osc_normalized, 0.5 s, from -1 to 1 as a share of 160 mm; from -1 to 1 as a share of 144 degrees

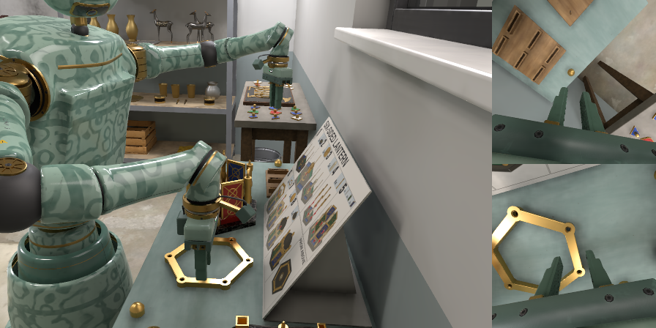R 507 -237 46, 0 0 -100, 16 -99 0, 38. L 541 411 222, 0 0 -100, -63 78 0, 21. Base. Camera 709 -824 516, -19 91 -38, 98 22 3

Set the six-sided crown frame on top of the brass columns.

[0.004, -0.003, -0.197, 0.000, 0.000, 0.003, 0.31, 0.000, 0.000, 0.000, 0.000, 0.000, 0.000, 0.61, 0.000, 0.000, 0.000]
